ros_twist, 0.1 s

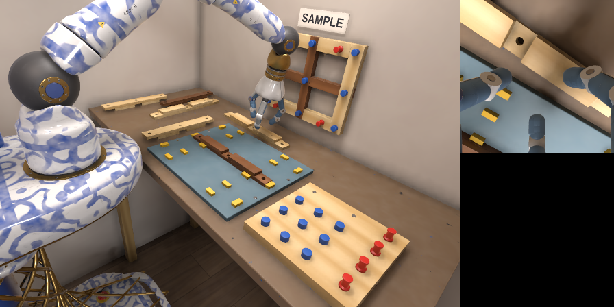R 611 -60 914, -1 19 -98, -1 -98 -19, 56, tips 0 -36 147, 31 18 147, -31 18 146. Base. Camera -25 -615 1276, 58 63 -51, 76 -65 6

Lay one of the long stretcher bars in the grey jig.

twist: {linear: {x: 0.062, y: 0.029, z: -0.077}, angular: {x: 0.00, y: 0.00, z: 0.00}}
gripper: {position: 0.056}
thumb: {thumb_x: 0.000, thumb_y: 0.000, thumb_z: 0.000}
index: {index_x: 0.000, index_y: 0.000, index_z: 0.000}
middle: {middle_x: 0.000, middle_y: 0.000, middle_z: 0.000}
cmd_vel: {linear: {x: 0.000, y: 0.000}, angular: {z: 0.00}}
